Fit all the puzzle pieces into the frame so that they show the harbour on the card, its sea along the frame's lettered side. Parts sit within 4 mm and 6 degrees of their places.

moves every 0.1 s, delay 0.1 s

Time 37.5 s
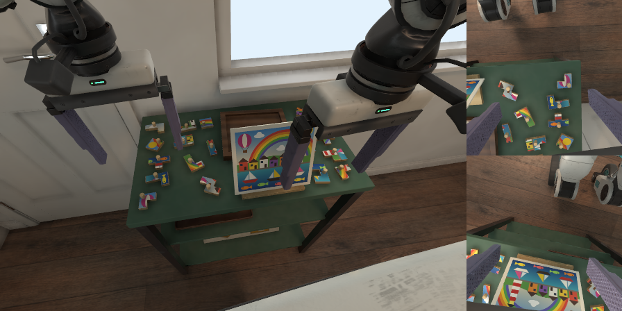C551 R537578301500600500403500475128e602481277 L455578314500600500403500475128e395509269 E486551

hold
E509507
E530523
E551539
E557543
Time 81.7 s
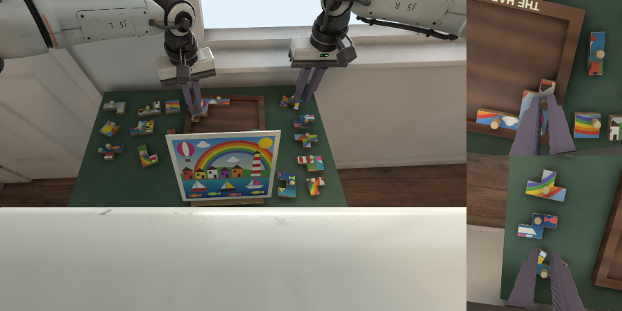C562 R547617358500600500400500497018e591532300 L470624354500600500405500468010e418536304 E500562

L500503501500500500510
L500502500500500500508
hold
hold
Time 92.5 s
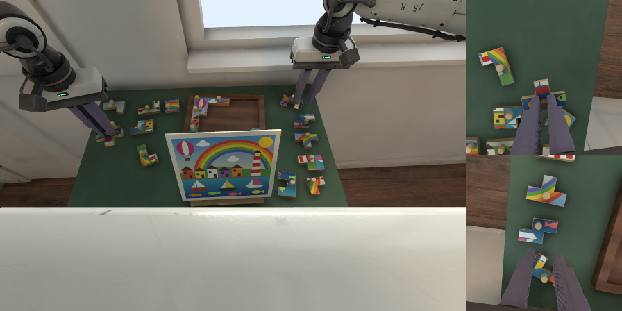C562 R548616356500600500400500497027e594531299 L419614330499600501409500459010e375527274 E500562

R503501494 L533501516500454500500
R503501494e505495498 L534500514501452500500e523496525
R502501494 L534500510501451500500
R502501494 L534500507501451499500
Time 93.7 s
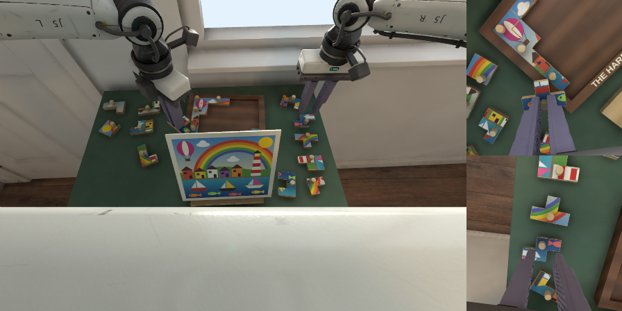C562 R551617348500600500400500497027e601529295 L465614333499600500586501449010e403526298 E500562

R501501496 L524500486500468500500
R501501497 L518501489500475500500
R501502498 L511505493500484499500
R501504499 L506510495500491499500
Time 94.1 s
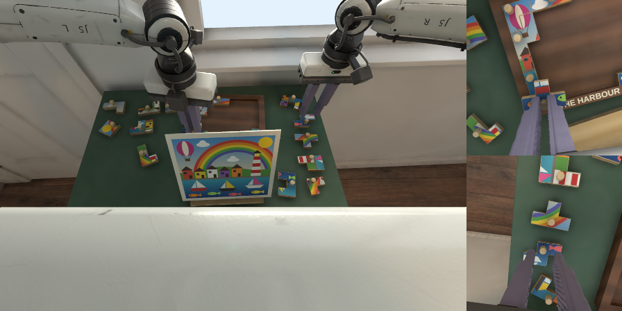C562 R551618347500600500400500497027e602530295 L473614328500600500599500489010e407525300 E500562

R500509499 L502513498500496500500
R500513500 L501514500
R500509500 L500510500
R500503500 L499504500500500500500
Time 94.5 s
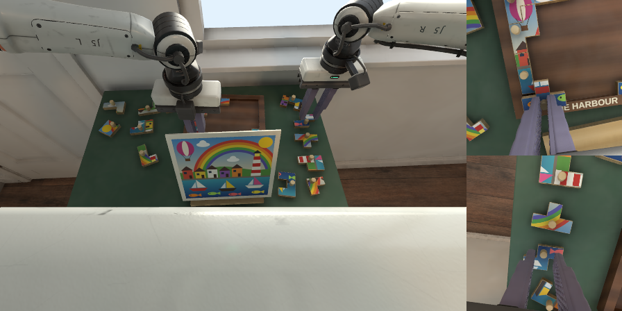C562 R551621346500600500400500497027e602531295 L475620326500600500600500497010e409528301 E500562

hold
hold
R500503500500499500500 L501500499
R501505500 L501501498
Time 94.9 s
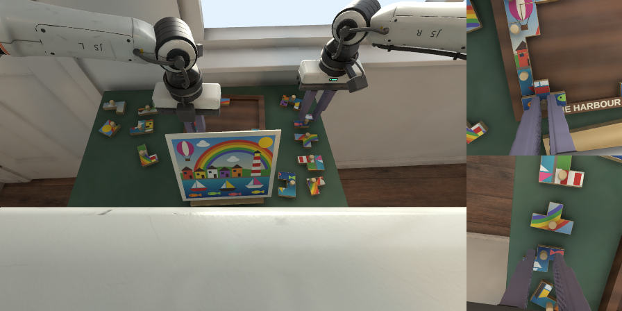C562 R551622346500600500400500497027e601532295 L475621326500600500600500497010e409529301 E500562

R501507500 L500503499
R500508501 L499505499
R499509500 L499505499
R500508500500500500473 L498505499
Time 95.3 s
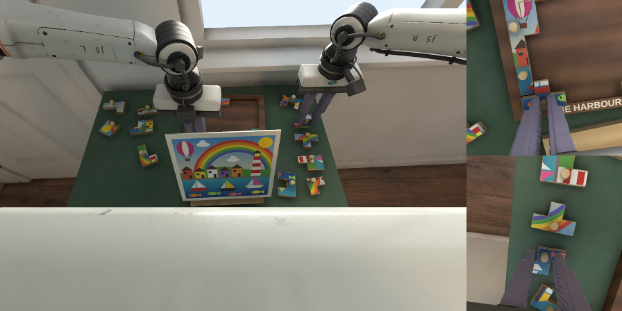C562 R552625346500600500400500496027e601533295 L475622326500600500600500497010e409529301 E500562

R500505500 L499504499
R500502500 L499503499500500500510
R500501500 L500502500500500500508
hold
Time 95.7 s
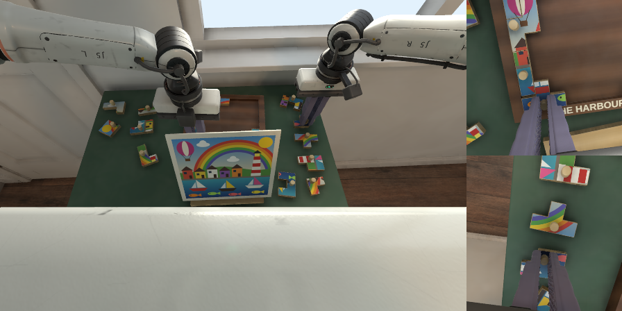C562 R552627346500600500400500496011e601534295 L475624326500600500600500497010e409530301 E500562

hold
L500500500
hold
hold
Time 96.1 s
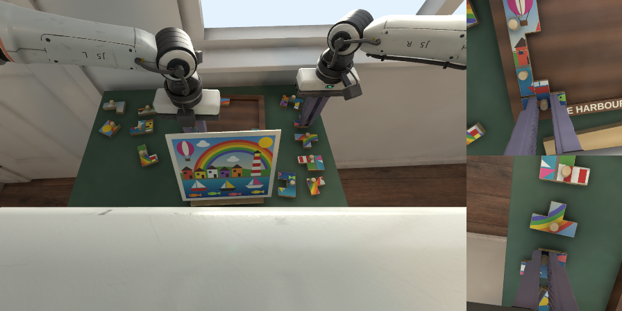C562 R552627346500600500400500496010e601534295 L475624326500600500600500497018e409531301 E500562

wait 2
R500492500 L500491500
R500483499 L499483500e499487499
R495476498 L495485501e497487498
R488475495 L490492503500500500509e494494497
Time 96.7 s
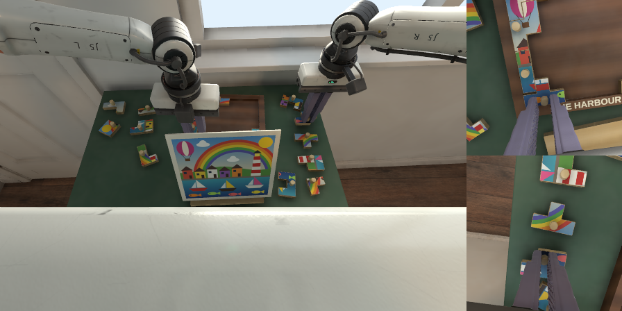C562 R551621346500600500400500496010e601531295 L474619326500600500600500497018e407526300 E500562

R479478492 L481497507e487498494
R469485488500501500500 L473499509e481502491
R459493484500502500500 L464500512e477502488
R452498480499502500500 L458500514500499500500e476500486
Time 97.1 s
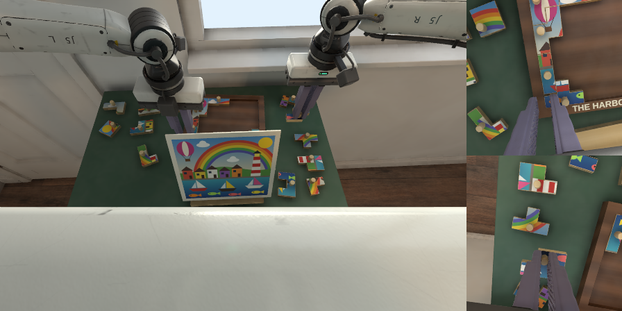C562 R540615342500600501400500497010e599528296 L465618329500600500600500497024e402527298 E500562

R448500479 L454500515
R447499479500501500500 L453500515
R450500480500502501500 L456500514
R456500481 L461500513
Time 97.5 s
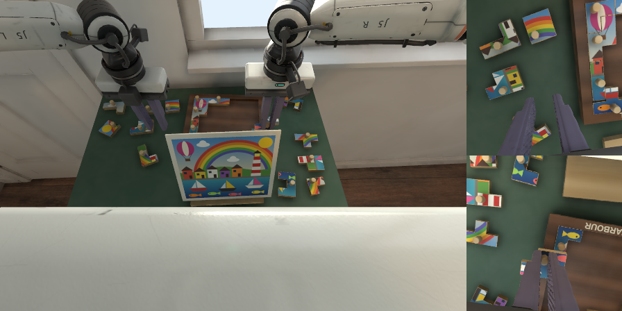C562 R518614332501600500400501500010e586528303 L444618335501600500600499498027e391527290 E500562

R465500485500501501500e474497507 L469500510
R474501489e479498505 L477500508
R483505493 L485502505
R491510496 L492504503
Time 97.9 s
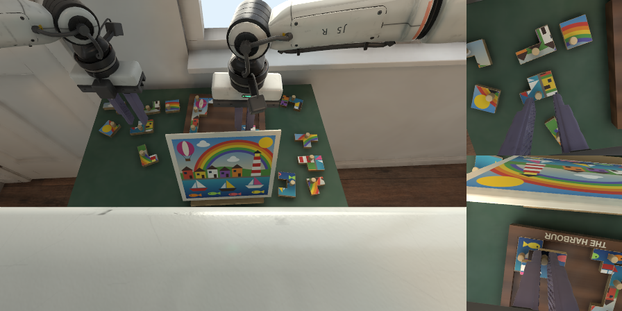C562 R503615326500600500400500501010e574528306 L432618339501600500600499498027e385528285 E500562

R496514499 L497509501
R499515501 L499513500
R501510500 L500509500
L501503501
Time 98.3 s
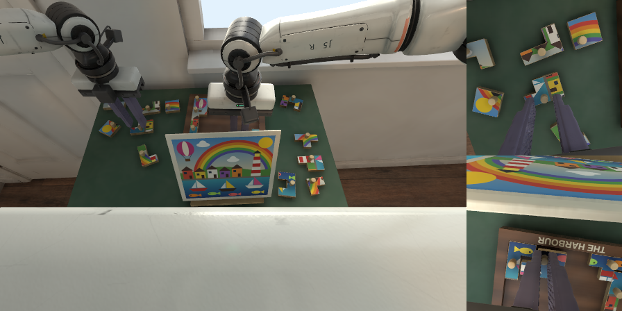C562 R502621325500600500400500501010e571531306 L430622340500600500600500498027e385529285 E500562

hold
L500500500
hold
R500500501500501500500 L499502500
R500501501 L499505500
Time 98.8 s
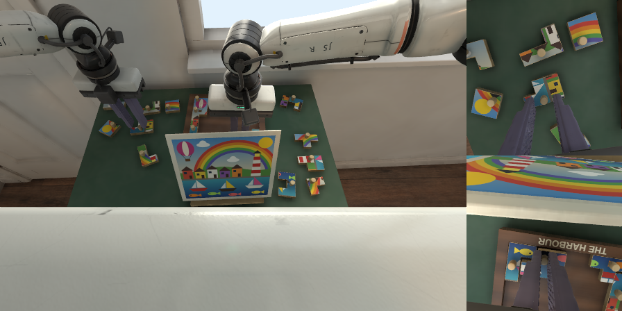C562 R502621326500600500400500502010e572531306 L430623340500600500600500498027e385530285 E500562

R500503500 L500508499
R500504500 L500508500
R501505499 L500508500
R502505498 L500507500500500500473
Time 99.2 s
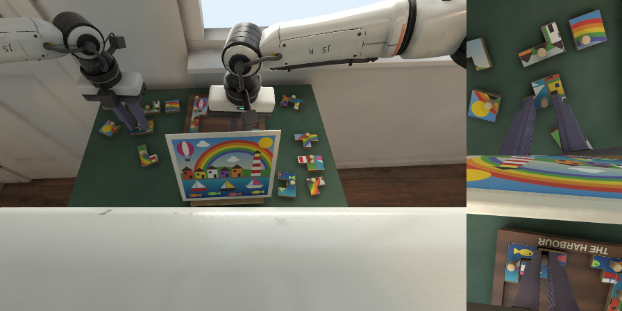C562 R502622326500600500400500502010e571532306 L430626340500600500600500498027e385531286 E500562

R502504499 L500505500
R501503499500500500510 L500503500
R500502500500500500508
R500501500
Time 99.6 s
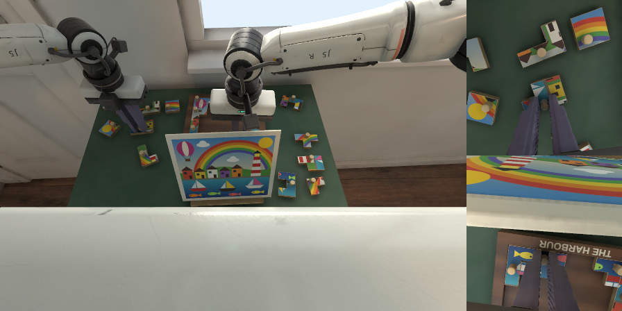C562 R503624325499600500400499502012e572533306 L430628340500600500600500498010e386532286 E500562

hold
hold
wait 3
R500491500 L500491500
R501482499 L501482500500499500500
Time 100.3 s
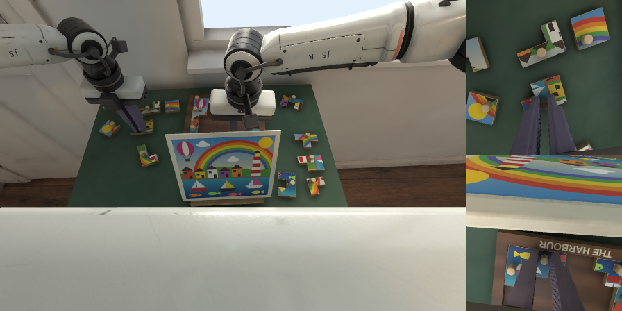C562 R503624325499600500400499502018e572533306 L430628340500600500600500498010e386532286 E500562

R505476497 L505476500500496500500
R511475495500499500509 L511476499500491501500e504487503
R521477491500497499500 L521480498500483501500e510486508
R531481488500496500500 L531485498500476500500
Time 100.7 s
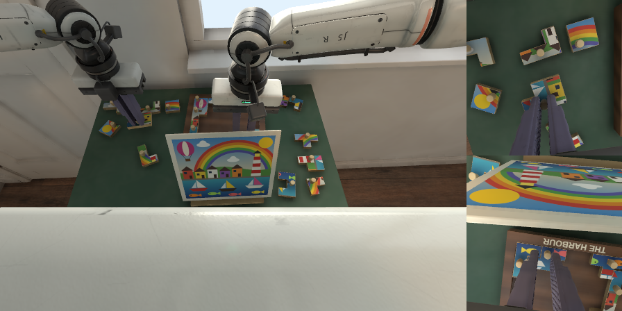C562 R506613323500600500400500501018e579526305 L434617339499600500600501509010e387526287 E500562

R542489487500496500500 L542492497500468499500
R551497487499495500500 L550498497500462500500
R554501484499494499500e547496475 L553501497500459500500
R552501479499494499500e545495471 L553500496500457499500
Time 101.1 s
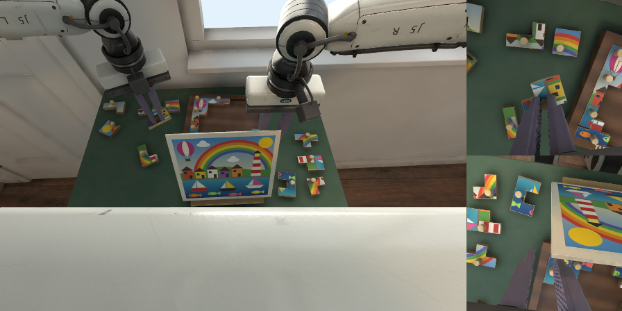C562 R526609318499600500400499493027e599523296 L453614338499600500583501556010e399525295 E500562

R544500473500496499500 L550500496500459499500
R536501469500497499500 L545500497500464500500
R526507472499497499500 L536500498500471500500
R518514477 L526501499501478499500
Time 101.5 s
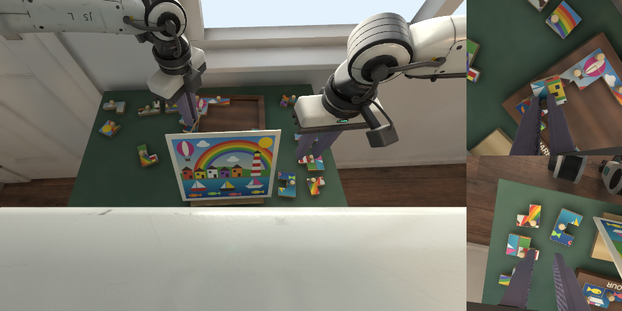C562 R543609307500600501401500488027e613523285 L472615337499600499543501590010e411525301 E500562

R510520484 L516505499501486499500
R505524491500499500500 L509509499500492500500
R502523497 L504514500
R501518499 L501515500500499500500
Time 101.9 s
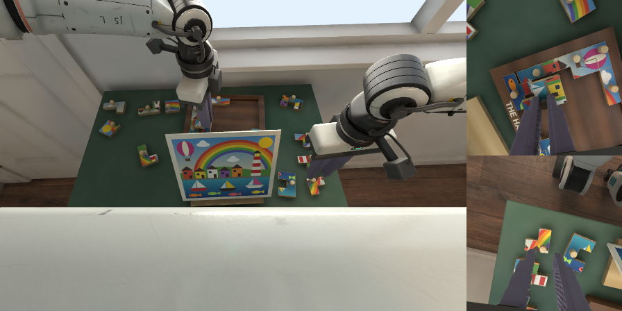C562 R548619299500600500401500485027e617529281 L481617337500600500520500598010e418527304 E500562

R500510500 L500509500
L500503500
hold
hold
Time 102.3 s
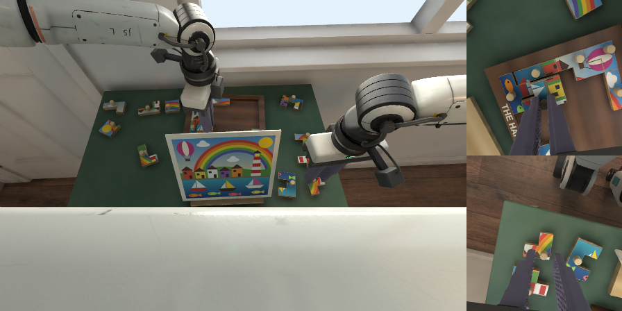C562 R548623300500600500401500485027e617530281 L481621337500600500519500598010e418529304 E500562

R500502500500501500500 L500501500
R500504500 L500502501
R500507500 L500503501
R500508500 L500504500
R500508500 L499505499
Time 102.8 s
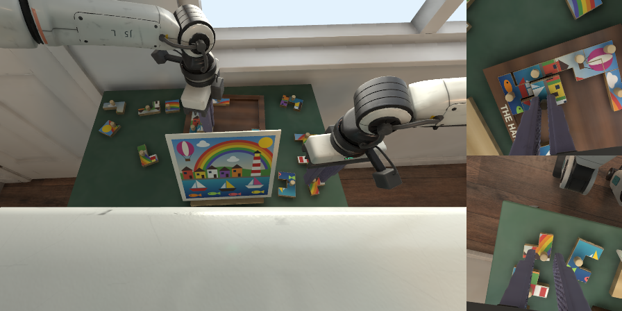C562 R549624299500600500401500486027e617531281 L481622337500600500519500598010e418529304 E500562

R500507500500500500473 L498505498e500499500
R500505500 L498504498
R500503500 L500502500500500500510
L500502500500500500508
